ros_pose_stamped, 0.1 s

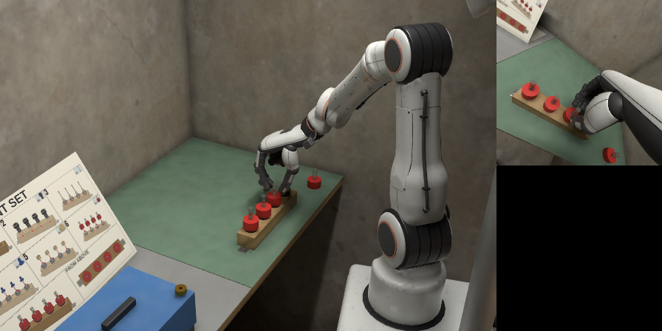R 423 -351 104, 6 2 -100, 97 -24 5, 20, tips 21 45 177, 33 87 179, 9 87 178, -14 58 89, -31 55 81. Base. Camera 115 1012 959, 24 -84 -49, -96 -27 -1
pose: {position: {x: 0.4228, y: -0.3508, z: 0.1039}, orientation: {x: 0.786, y: 0.618, z: 0.027, w: 0.011}}
gripper: {position: 0.0205}
thumb: {thumb_x: 0.0212, thumb_y: 0.0450, thumb_z: 0.1767}
index: {index_x: 0.0334, index_y: 0.0868, index_z: 0.1785}
middle: {middle_x: 0.0092, middle_y: 0.0868, middle_z: 0.1784}
ring: {ring_x: -0.0142, ring_y: 0.0582, ring_z: 0.0886}
little: {little_x: -0.0308, little_y: 0.0552, little_z: 0.0811}
base: {forward: 0.0000, left: 0.0000, turn_left: 0.000}

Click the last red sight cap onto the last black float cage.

pose: {position: {x: 0.4213, y: -0.3542, z: 0.1286}, orientation: {x: 0.787, y: 0.616, z: 0.027, w: 0.010}}
gripper: {position: 0.0193}
thumb: {thumb_x: 0.0212, thumb_y: 0.0455, thumb_z: 0.1767}
index: {index_x: 0.0333, index_y: 0.0866, index_z: 0.1785}
middle: {middle_x: 0.0091, middle_y: 0.0867, middle_z: 0.1784}
ring: {ring_x: -0.0143, ring_y: 0.0581, ring_z: 0.0910}
little: {little_x: -0.0297, little_y: 0.0557, little_z: 0.0846}
base: {forward: 0.0002, left: 0.0000, turn_left: 0.000}
